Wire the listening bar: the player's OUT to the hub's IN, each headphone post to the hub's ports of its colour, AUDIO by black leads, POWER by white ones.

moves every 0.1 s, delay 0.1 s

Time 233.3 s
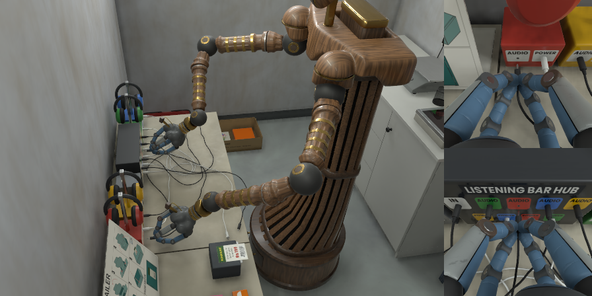C540 R416821633420559488531557576006t500487680i512500680m501513680r487499680e484729733 L435836510420559488449443564005t500512677i509500677m503487678r488503679e571733488

hold
R496500501500500499500m492485491 L496498501
R491500500500500497500r514509492 L490498500
R491502499 L490500500
R494503499r514510491 L494502500
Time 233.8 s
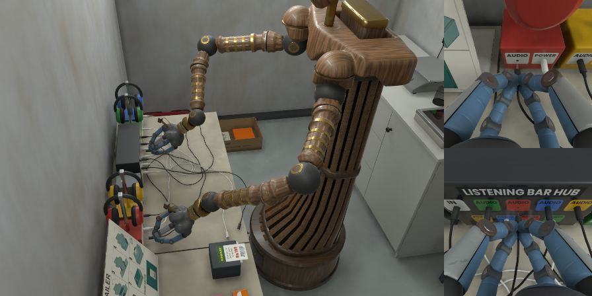C540 R414822633421560488532556576006t500487680i512500680m501513680r487499679e484729732 L433836510420559488449443564005t500512677i509500677m503487678r488503679e569733488

R498502500m491484490 L497502501
R500499501r515510491
R500498501 L500497501
R499497501r515511491 L499496501
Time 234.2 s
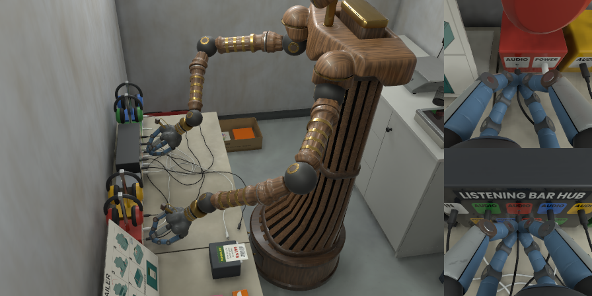C540 R412823633421561488532556576006t500487680i512500680m501513679r487499679e484729731 L430837509420559488449443564005t500512677i509500677m503487678r488503679e567734489

R498498501m491484490 L498497501
R498499501r516511491 L498499500
Rm490483490
R499499501 L500499501
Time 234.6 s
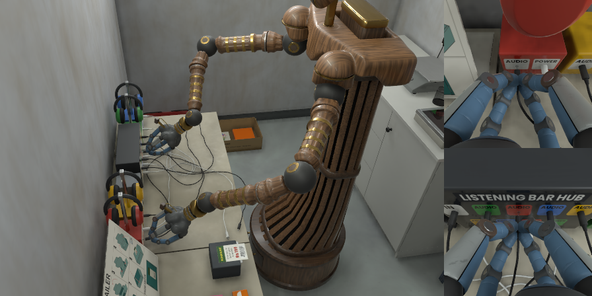C540 R412822633422561488532556576006t500487680i512500680m501513679r487499679e483729731 L430836509420559488449443564005t500512677i509500677m502487678r488502679e566733490

Rr516512490
Rm490482489r517512490
hold
R499498502 L500499500
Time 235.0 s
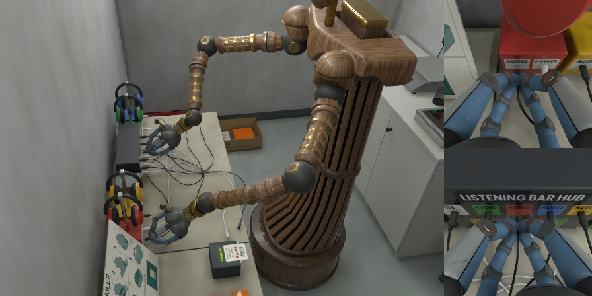C540 R412822633422561488532556576006t500487680i512500680m501513680r487499680e484729731 L430836509420559488448443564005t500512677i509500677m502487678r488502679e566733490

R498497503r517512489 L499500500
R497498502m490481488r518512489 L498500500
R495498501 L497499500
R494498501 L495499499
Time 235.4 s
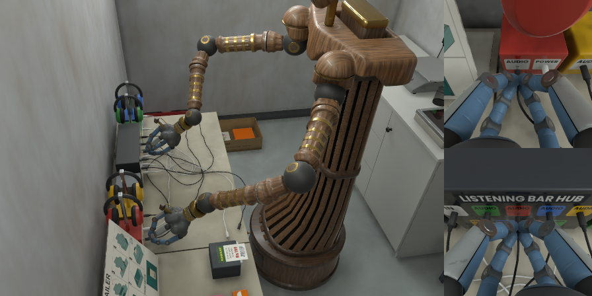C540 R411822633422561488532556576006t500487680i512500680m501513679r487499679e484729731 L429837509420559488449443564005t500512677i509500677m502487678r488502679e566733490

R493499501m490480488 L494499499
R493499501r519512488 L494499499
R492498501 L493498498
R490498501m489479487r519512488 L492498498r516498491
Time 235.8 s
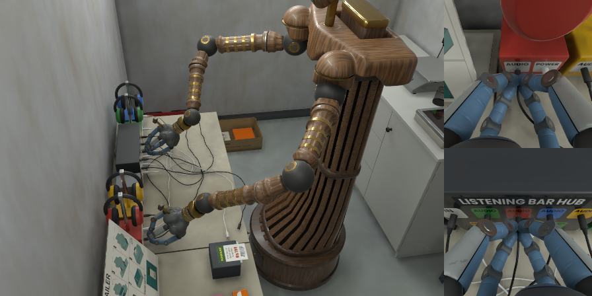C540 R410822633422561488532556576007t500487680i512500680m501514680r487500679e483729731 L428837509420559488448443564006t500512677i509500677m502487678r488502679e564733490

R489499501 L491499498i489500493m498514492r515498492
R488499501r520512487 L490499498t500498499i495500497m498508496r509498496
R489499501 L490499498r508498496
Rm490478486r521512487 L491497498m498508496
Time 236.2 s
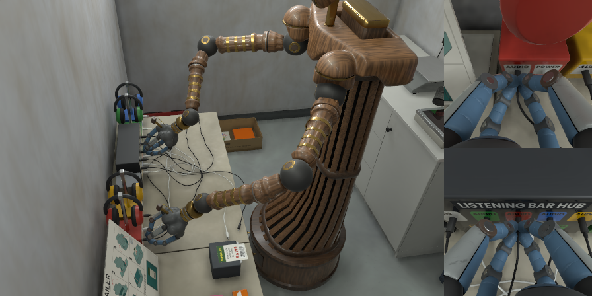C540 R408822632422562488533556576007t500487680i512500680m500514680r486500679e483729730 L426837508420559488448443564006t500512677i509499677m502486679r488501679e562733491

hold
Rm490477486
R491499501r522512487
Rt500499499i501500499m490478486r521512487
R493499501t500494499i507500499m490484486r515512487 L494499498t500500499i499501498m499506496r506500496
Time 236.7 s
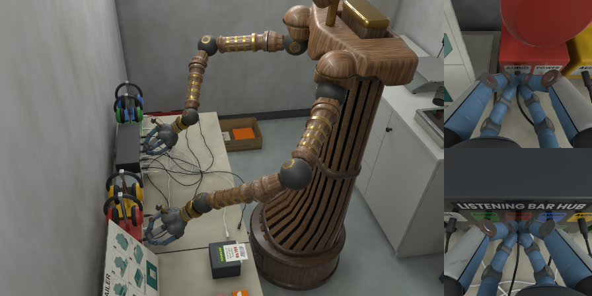C540 R408822632422562488533556576007t500487680i512500680m500514680r486500679e483728730 L426836508421560488448443564008t500512677i509499677m501485679r487500679e562732491

R496499502t500488499i512500499m489491487r507512488 L497499499t500507500i507501500m499498498r497500498
R499499502i512500500m489494487r504512489 L500499500t500512502i514501502m499492500r490499500
R502499503m490495490r503511491 L502499501t500511502i514500502m499490501r489499501
R505498503m492496493r503510494 Lm499490502r489499502
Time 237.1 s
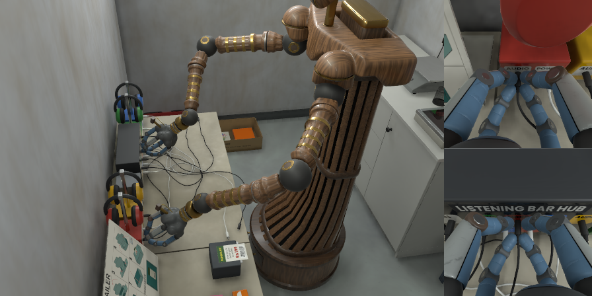C540 R407822632422561488532556576021t500476678i523500678m498517674r483502674e483729730 L426837508420559488448443564020t500521678i518500678m500481678r481500678e562732491

R507497503m493496495r503509496 L504497502m500495501r494500501
R507494502m494497498r503508498 L505493502m500499500r498500500
R506490502m495498499r503507499 L504489502r501500500
R506484502m496499501r503506500 L504484501
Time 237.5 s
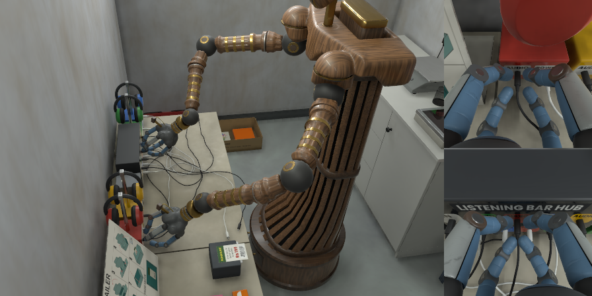C540 R408821633421561488532556576024t500475678i525500679m495519673r479507674e483728731 L427835508420559488449443564031t500525679i525500679m500474679r474500679e564732490

R508479502m496499501r503501499 L506480502
R517471505500501500500m500500501r504498499 L514473504500499500500
R524468511500502499500m502505504r499499502 L522468506501498500500e514474492
R529475522499507497500m503506504r497497503 L530472512502494498500e511474494
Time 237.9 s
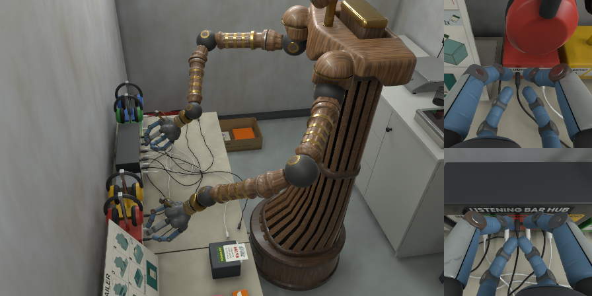C540 R413811634421561489533556576024t500475678i525500679m493519675r479508676e483723734 L431826509420559487448443563031t500525679i525500679m500474679r475500679e566724488

R530486533498513495500m506505503r496492503 L535480518504488495500e503477498
R529496540498517493500 L536487523505484494500e497482500
R528500542498518492500m504501501 L536491524505483494500
R528503542497518493500 L537494524505483494500
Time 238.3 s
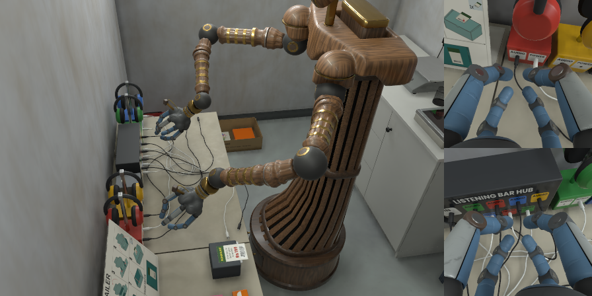C540 R426806649425567501551555566030t500475678i525500679m499525678r476501679e485718743 L447818516427565477434443549031t500525679i525500679m500475679r475500679e571714486

R528504543497518493500 L538494524505483493500
R528504543498518493500 L538495525505483493500
R527504544498518493500 L538495525504483493500
R527506544498518492500 L538497525504483493500
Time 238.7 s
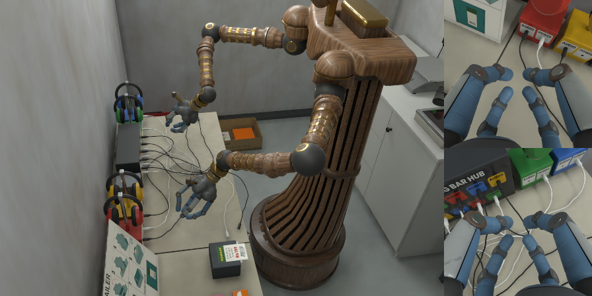C540 R439807667435574516571552548030t500475678i525500679m500525679r475500679e489721753 L464816525441573466419447526031t500525679i525500679m500475679r475500679e570711486

R527507544498518492500 L537497525505483493500
R526507543498518493500 L537497525505483493500
R526507544498518493500 L538498525505483493500
R527507544498518492500 L538498525505483494500
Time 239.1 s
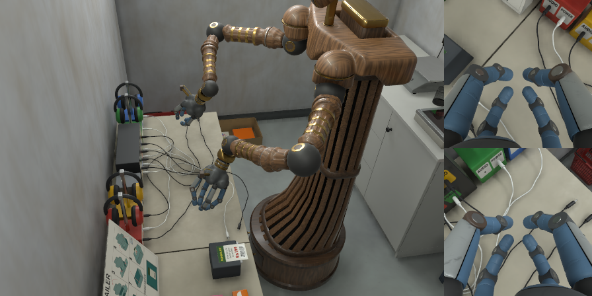C540 R450810686449581528586545525030t500475678i525500679m500525679r475500679e495725764 L481815535458581459411454501031t500525679i525500679m500475679r475500679e566713488

R526507545497518492500 L538498525504483493500
R526507544497518493500 L537498525504483493500
R526507543498517493500 L536498524505484493500
R518505529499512495500 L525499517503489495500
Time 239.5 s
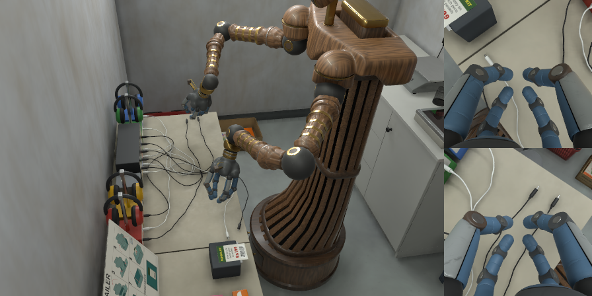C540 R463814705466587535593536499030t500475678i525500679m500525679r475500679e505729778 L498814545476587456410463476031t500525679i525500679m500475679r475500679e563718489

R508502511 L510500507
R501500501
hold
hold
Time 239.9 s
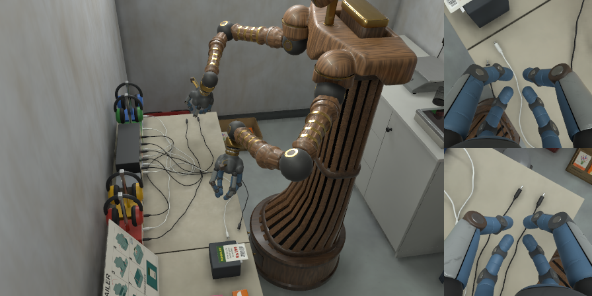C540 R466815710471589537594534492030t500475678i525500679m500525679r475500679e509731783 L502814548481588456411466470031t500525679i525500679m500475679r475500679e561721490

hold
R502499501
L502499502
hold
